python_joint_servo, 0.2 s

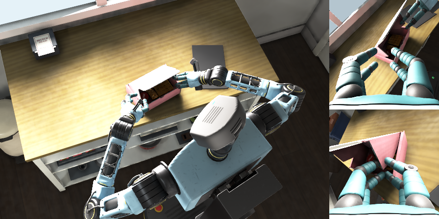R joints 7 60 -30 119 56 -35 126, 493 -176 104, 60 52 -61, 23 -84 -49, 0, tips 19 -6 132, 19 8 130, -19 7 130, -19 -4 130. L joints 12 40 -28 134 43 -59 72, 453 55 202, 56 -63 -54, -83 -46 -32, 28, tips 19 22 131, 19 -22 131, -19 -22 131, -19 22 131. Torso joints 705. Base. Camera -146 391 1600, 33 -27 -91, -54 -84 5
right.servo_j([0.127, 1.051, -0.530, 2.078, 0.969, -0.613, 2.198])
right.gripper.move(0.000)
right.move_thumb(0.019, -0.006, 0.132)
right.move_index(0.019, 0.008, 0.130)
right.move_middle(-0.019, 0.007, 0.130)
right.move_ring(-0.019, -0.004, 0.130)
left.servo_j([0.206, 0.702, -0.489, 2.346, 0.748, -1.030, 1.251])
left.gripper.move(0.028)
left.move_thumb(0.019, 0.022, 0.131)
left.move_index(0.019, -0.022, 0.131)
left.move_middle(-0.019, -0.022, 0.131)
left.move_ring(-0.019, 0.022, 0.131)
torso.move(0.705)
base.move(0.000, 0.000, 0.000)

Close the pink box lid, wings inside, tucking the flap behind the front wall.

right.servo_j([0.133, 1.049, -0.535, 2.072, 0.982, -0.613, 2.188])
right.move_thumb(0.019, 0.011, 0.122)
right.move_index(0.018, -0.005, 0.125)
right.move_middle(-0.019, -0.010, 0.122)
right.move_ring(-0.019, 0.010, 0.122)
left.servo_j([0.300, 0.728, -0.547, 2.347, 0.788, -1.037, 1.092])
left.move_thumb(0.019, 0.023, 0.131)
